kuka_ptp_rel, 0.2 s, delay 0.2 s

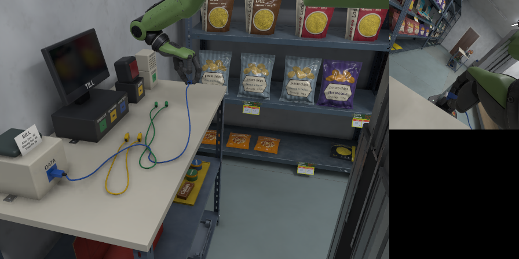R joints 58 17 2 -114 162, 429 -346 146, -26 10 -96, -96 4 27, 12, tips 17 36 124, 23 63 125, 7 63 125, -10 43 56. Torso joints 869. Base. Camera 161 646 539, 22 -84 -49, -97 -24 0

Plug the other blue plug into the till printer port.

PTP_REL {A1 0.69, A2 -0.03, A3 -1.36, A4 0.67, A5 0.09}
GRIP(0.0)
SET_base({forward 0.0, left 0.0, turn_left 4.10})
